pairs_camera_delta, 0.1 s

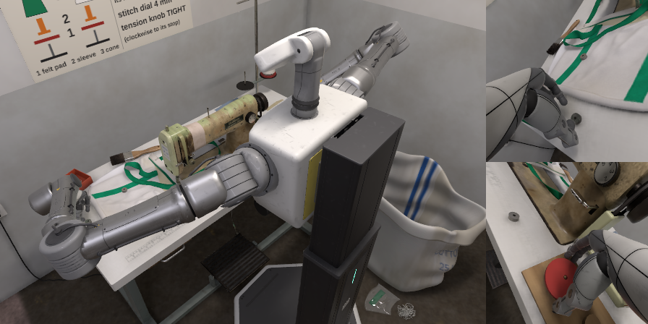R 199 -84 1586, 3 75 66, -96 -16 23, 81, tips 11 2 134, 26 100 136, 7 99 136, -11 43 71. L -560 192 1296, 4 75 66, 0 66 -75, 17, tips 16 -27 122, 18 -74 123, 7 -47 80, -11 -43 71. Base. Camera 1776, -4 -75 -66

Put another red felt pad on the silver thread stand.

R: position x=+0 y=+0 z=+0 grip=-16 thumb thumb_x=+2 thumb_y=+10 thumb_z=+0 index index_x=+0 index_y=-10 index_z=+0 middle middle_x=+0 middle_y=-5 middle_z=+0 ring ring_x=+0 ring_y=+0 ring_z=+0 | L: position x=+0 y=+0 z=+0 grip=+1 thumb thumb_x=+0 thumb_y=+0 thumb_z=+0 middle middle_x=+0 middle_y=+0 middle_z=-1 ring ring_x=+0 ring_y=+0 ring_z=+0 | base forward=+0 left=+0 turn_left=+0.0
